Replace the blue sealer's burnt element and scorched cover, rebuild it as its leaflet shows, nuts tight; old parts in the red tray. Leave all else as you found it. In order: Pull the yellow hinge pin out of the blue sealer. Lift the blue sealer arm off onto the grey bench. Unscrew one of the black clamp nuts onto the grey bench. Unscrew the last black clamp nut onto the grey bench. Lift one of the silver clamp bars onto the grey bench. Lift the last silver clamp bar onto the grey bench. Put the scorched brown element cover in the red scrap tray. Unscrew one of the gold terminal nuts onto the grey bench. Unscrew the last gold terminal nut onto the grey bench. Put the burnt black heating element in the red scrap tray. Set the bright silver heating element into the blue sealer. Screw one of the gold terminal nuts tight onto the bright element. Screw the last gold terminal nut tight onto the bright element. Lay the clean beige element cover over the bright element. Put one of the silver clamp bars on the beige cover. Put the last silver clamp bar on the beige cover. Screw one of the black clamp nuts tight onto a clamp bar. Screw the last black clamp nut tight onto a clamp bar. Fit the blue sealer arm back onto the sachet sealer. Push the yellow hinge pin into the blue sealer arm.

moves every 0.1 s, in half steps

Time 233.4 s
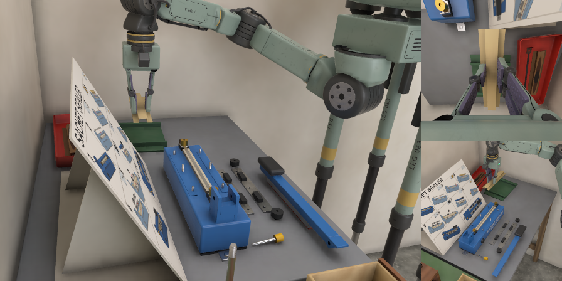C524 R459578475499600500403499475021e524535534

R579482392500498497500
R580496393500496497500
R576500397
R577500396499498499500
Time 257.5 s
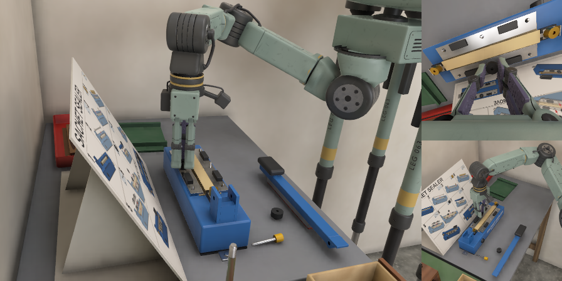C524 R489588426500600500489500401022e512532514

R499502499500620500500
R499502499500622500500e499502499
R499502499500622500500e499504499
R497502500500620500500e496510498
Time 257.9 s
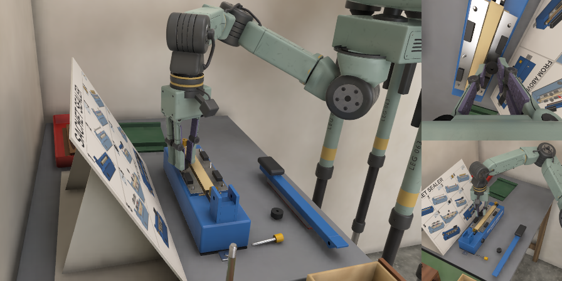C524 R489588426500600500422500437022e512531514

R497502500501622501500
R497502500503620500500e497502497
R497502500500622500500e499502499
R497502500500622500500e496510501
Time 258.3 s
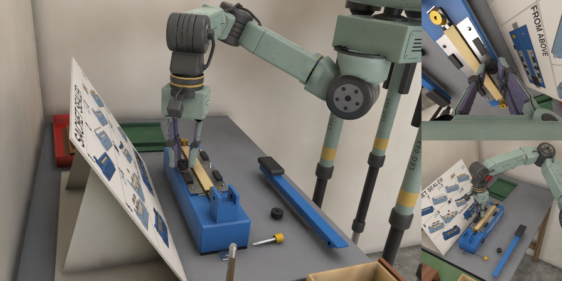C524 R489588426500600500405500532022e512531514

R497502500501622501500e500500500
R497502500501624501500e499502499
R497500500501618501500e500500500
R499500501501618501500e499504501
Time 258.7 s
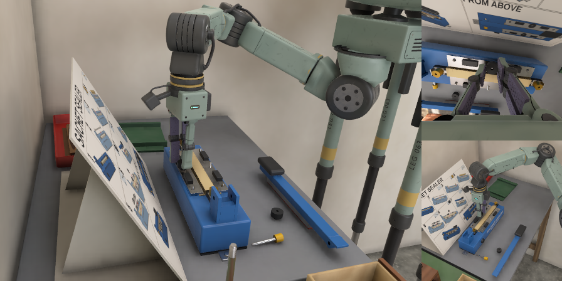C524 R489588426500600500465500594022e512532513

R499500501501620501500e500500500
R499500501501622501500e501494499
R499500501501622499500e500500500
R499500501501624499500e500498497
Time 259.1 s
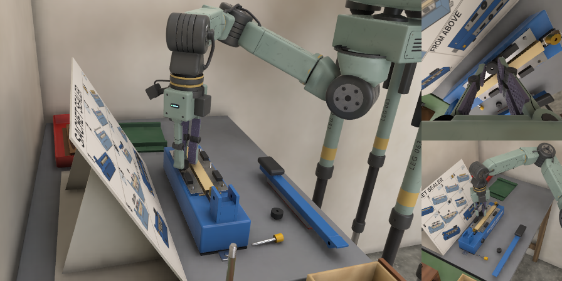C524 R489588426500600499551500586022e512532514

R499500501503622500500e497504497
R499500501503614500500
R499500501501572499500
hold
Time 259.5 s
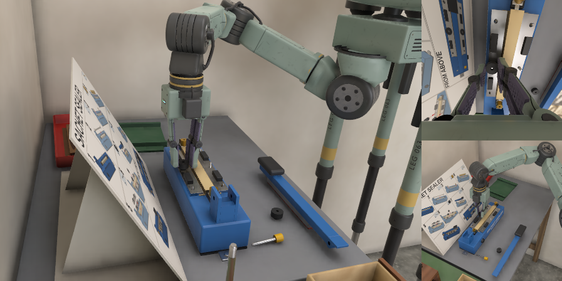C524 R489588426500600500593500537022e513530513

R500500500500504500500
hold
hold
R500500500500452500510
R500500500500406500506
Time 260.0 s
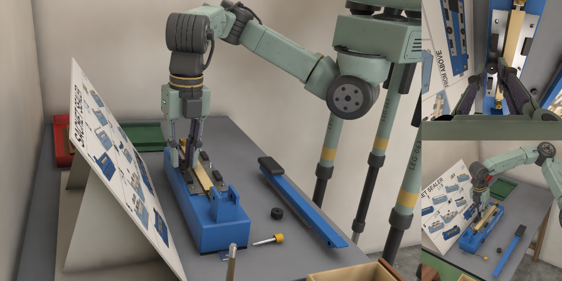C524 R489588426500600500592500540022e512531514

R500500500500388500500e484542501
R500502500500388500500
R500502500500388500500
R500500500500388500500
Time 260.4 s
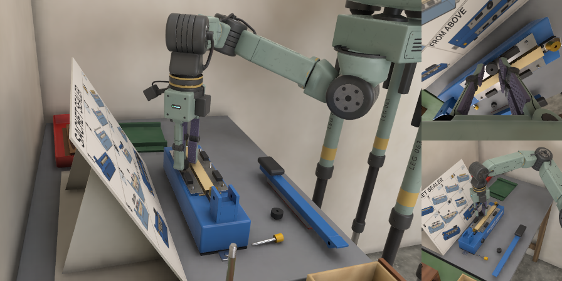C524 R489588426500600500523500597029e509539513

R500500500500388500500
R500500500500388500500e499504499
R500500500500386500500
R501500501500386500500e500500500
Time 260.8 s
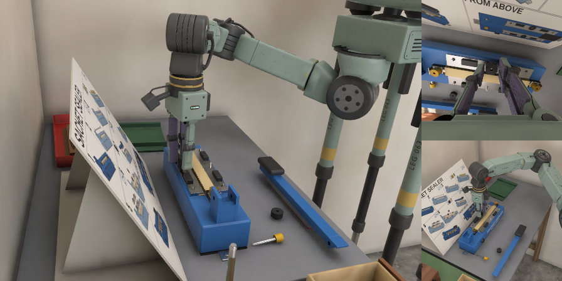C524 R489588426500600500453500588029e508542513

R500502500499386499500e503492503
R500500500500386500500
R500498500500386500500e497510500
R500500500499388499500e501498501
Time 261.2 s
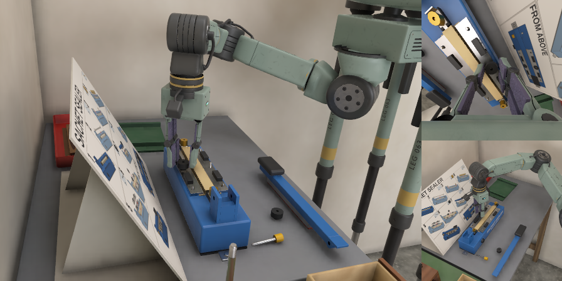C524 R489588426500600500401500512029e508543513

R500500500499388499500
R500500500500388500500e499504499
R500502500500388500500e503490500
R500500500500386500500
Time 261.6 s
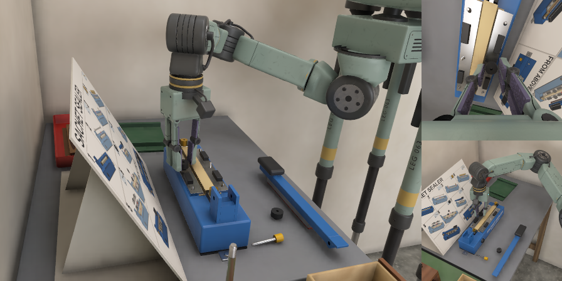C524 R489588426500600500424500435029e508542513

R500498500500386500500e501496501
R500500500499386499500e503494503
R501500501500386500500
R500500500500388500500e499506501
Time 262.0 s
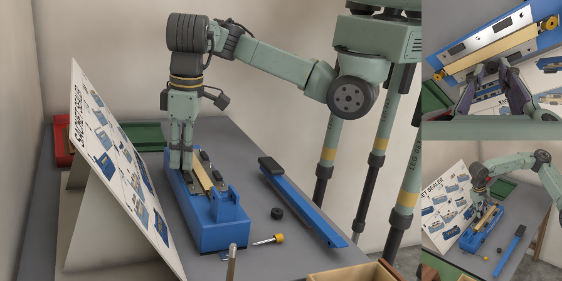C524 R489588426500600500497500400029e508542513

R500502500500386500500e501496501
R500500500500388500500
R500500500499384499500
R500500500499392499500
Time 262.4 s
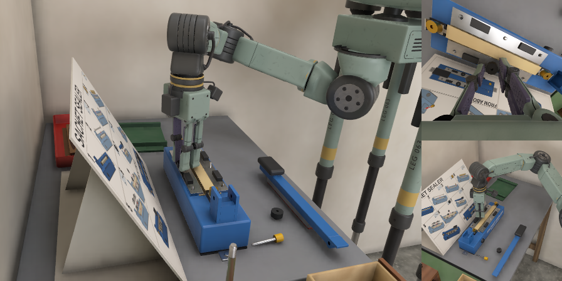C524 R489588426500600500573500432029e508545513

R500500500500434500500
R500500500501474501500
hold
hold
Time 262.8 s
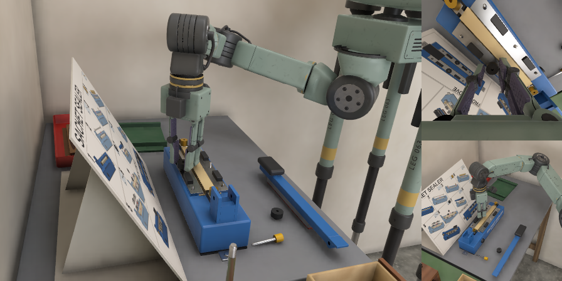C524 R489588426500600500590500456029e507547513

R500500500500550500490
R500500500500598500500
R500500500500618500500e511464506
R500500500500620500500
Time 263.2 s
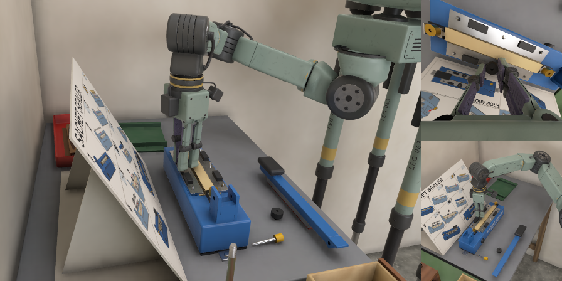C524 R489588426500600500551500414023e508542513

R500500500500618500500
R500500500500620500500
R500498500500620500494
R500498500500618500500
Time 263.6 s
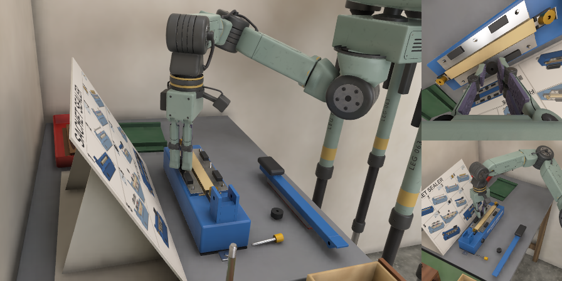C524 R489588426500600500468500405023e511535514

R499498499501620501500e509472497
R499498499503618500500e502490496
R497498500500618500500e500500500
R497498500500620500500e499504501
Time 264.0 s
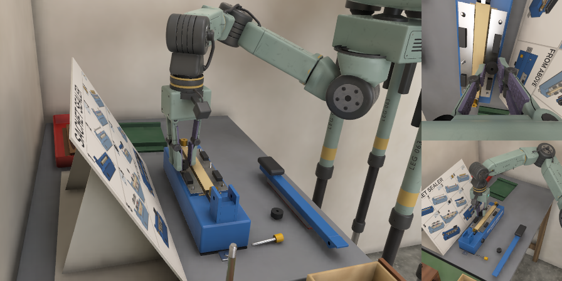C524 R489588426500600500406500465022e512532514

R497498500501620501500e501494499
R497498500501618501500e499502499
R497498500501618501500
R497498500501620501500e500500500
